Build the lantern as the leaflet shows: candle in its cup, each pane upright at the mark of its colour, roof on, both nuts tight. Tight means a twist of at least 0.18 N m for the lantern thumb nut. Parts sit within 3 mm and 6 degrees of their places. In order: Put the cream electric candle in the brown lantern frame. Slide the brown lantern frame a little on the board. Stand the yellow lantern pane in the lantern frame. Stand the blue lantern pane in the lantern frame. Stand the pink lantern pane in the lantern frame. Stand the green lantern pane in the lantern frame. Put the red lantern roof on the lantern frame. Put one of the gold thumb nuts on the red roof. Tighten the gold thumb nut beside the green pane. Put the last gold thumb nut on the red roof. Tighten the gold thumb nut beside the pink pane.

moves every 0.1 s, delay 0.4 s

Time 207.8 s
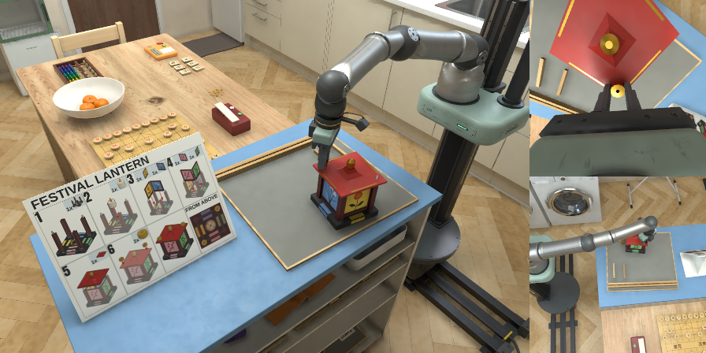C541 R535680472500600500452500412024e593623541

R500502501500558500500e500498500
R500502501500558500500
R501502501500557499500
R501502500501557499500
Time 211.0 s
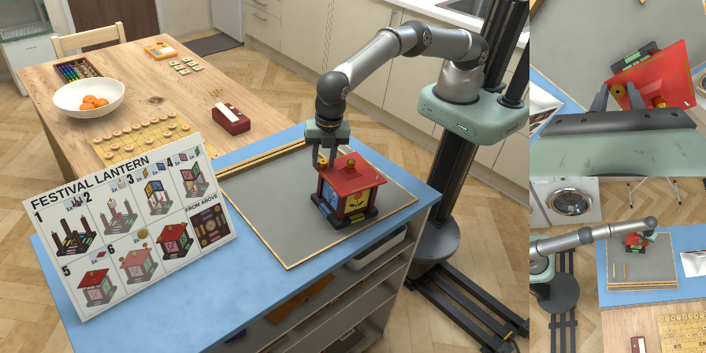C541 R535681472499600500599500511034e598618536

R500500500500445500500
R500500500500446500500e495505504
R500500500500446500500
R500500500500445500500
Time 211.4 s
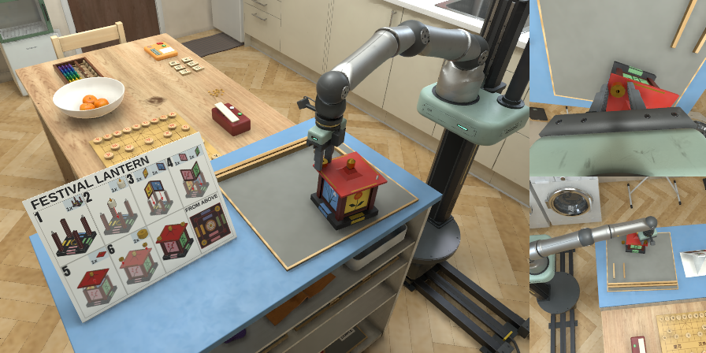C541 R535681472499600500558500582034e597618537

R501499500500445500500
R500500500500446500500
R499500500500446500500
R500500500500445500500
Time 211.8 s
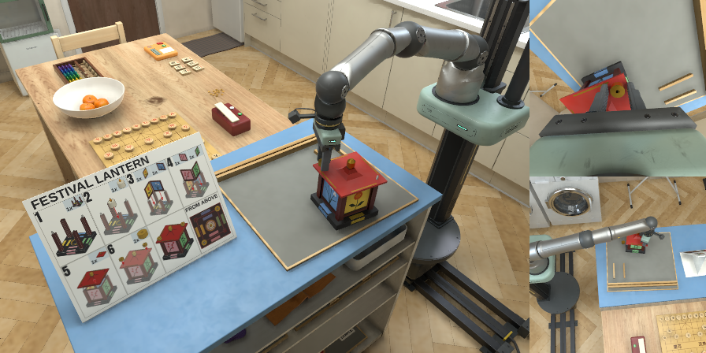C541 R535680472500600499477501597034e596620539

R500500501500445501500
R500500500500445501500e496503504
R500500499500445500500
R500500500500446500500
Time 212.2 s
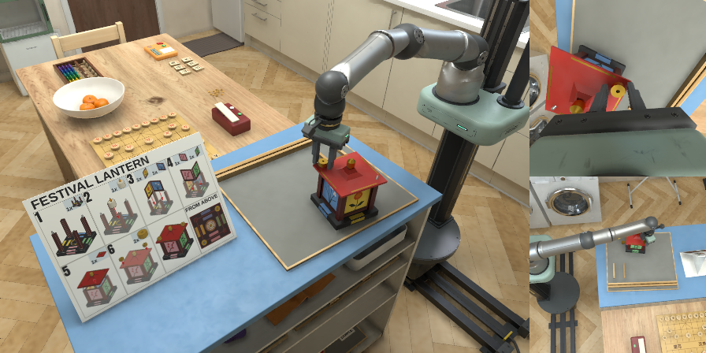C541 R535680472501600500412501548034e595621539

R500499500500445501500
R500500500500445500500
R500501500500445500500
R501500500500446500500
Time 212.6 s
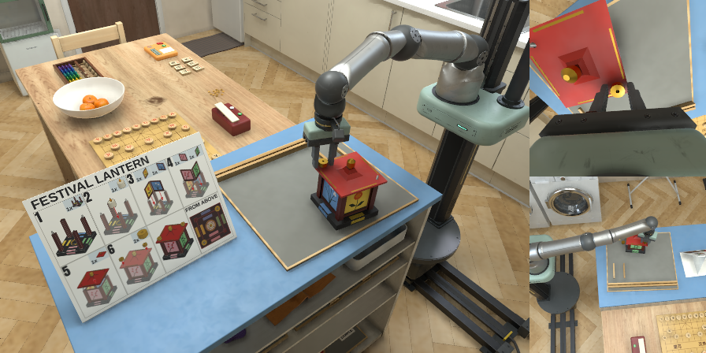C541 R535680472501600500406500466034e593623540

R500499501500446501500
R500500499500445500500
R500500499500449500466e497505502
R500500500500469500500
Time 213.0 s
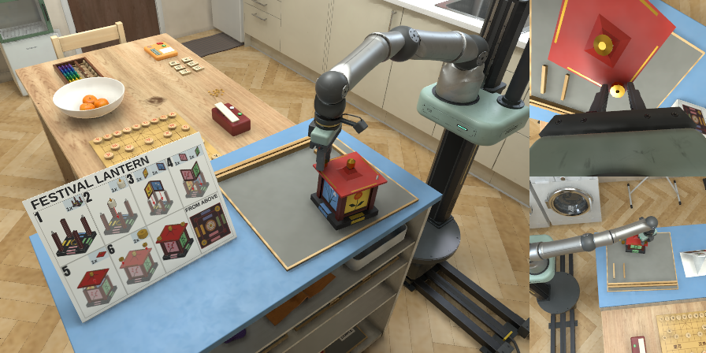C541 R535680472501600500464500407034e593623541

R500500500499489500500
hold
R500500500500504500500
R500500500500524500500
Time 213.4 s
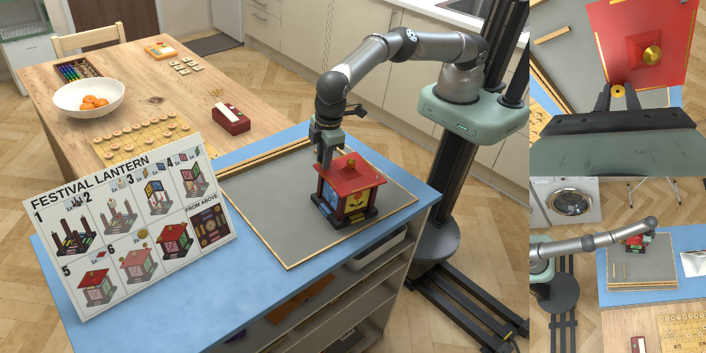C541 R535680472500600501538501408024e592624541

R500500500500545500500
R500500500500554500500
R500500500500555500500
R500500500500555500500
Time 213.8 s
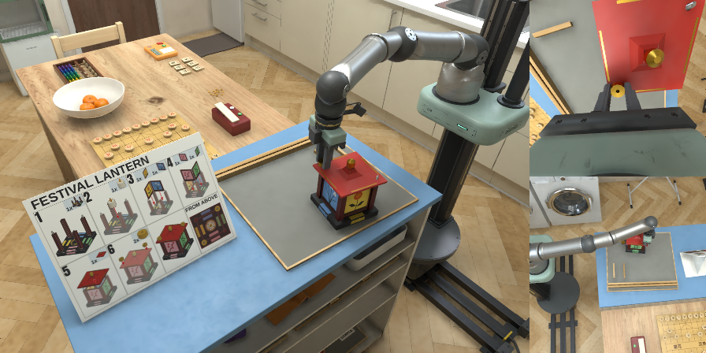C541 R535680472500600500535500406024e592624542

R500500500500555500500
R500500500500555499500e501502498
R500500500500555499500
R500500500500555500500
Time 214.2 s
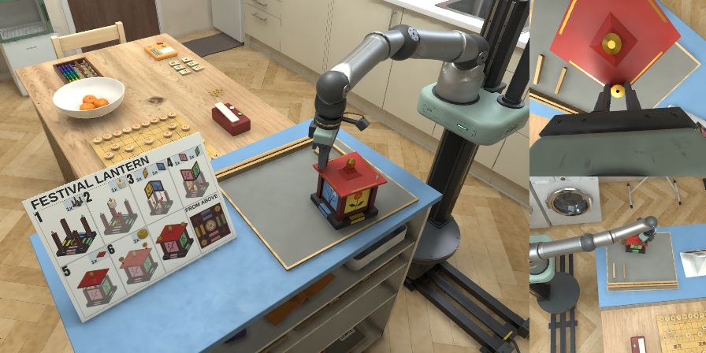C541 R535680472500600500456500410024e593623541

R500500501501555500500
R500500501500555499500
R500500500500555500500
R501500500500556500500
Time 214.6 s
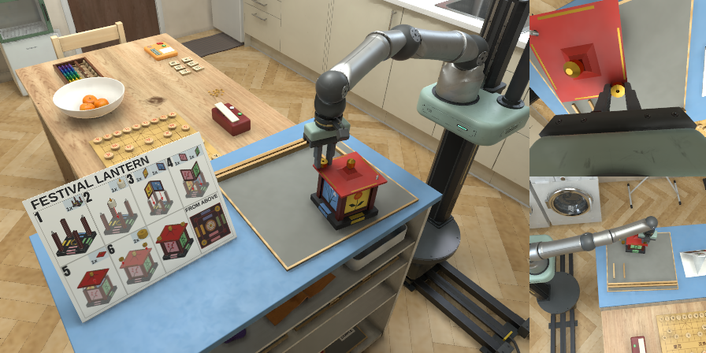C541 R535680472500600500404500474024e593622540

R501500500500555499500e500500500
R501500500500555499500
R501500500500555500500
R501500500500555500500
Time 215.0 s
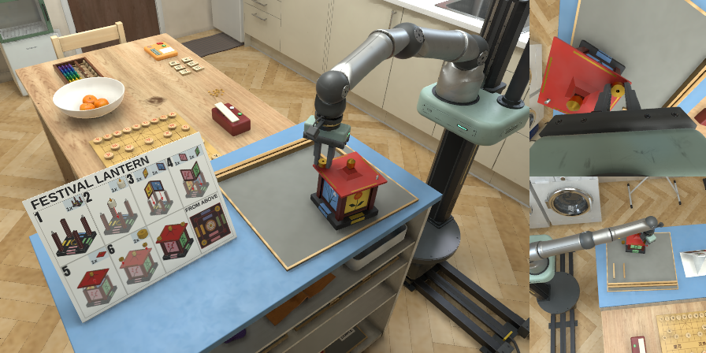C541 R535680472500600500417500555023e595621539

R501500500500555499500
R501500500500555500500
R501500500500555500500
R501500500500555500500
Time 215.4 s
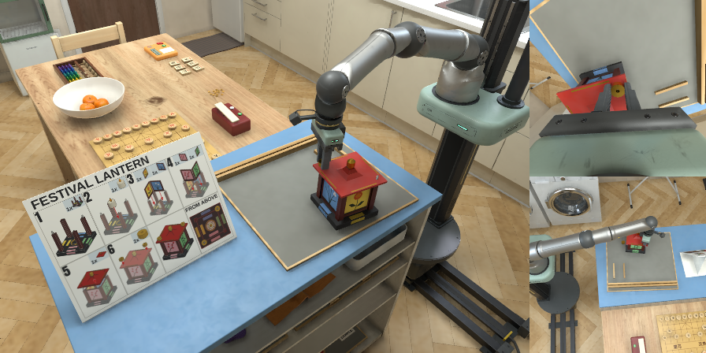C541 R534680472500600500487500599023e595620539

R501500500500555500500
R500500500500555500500e501500499
R500500500500555500500
R500500500499555500500
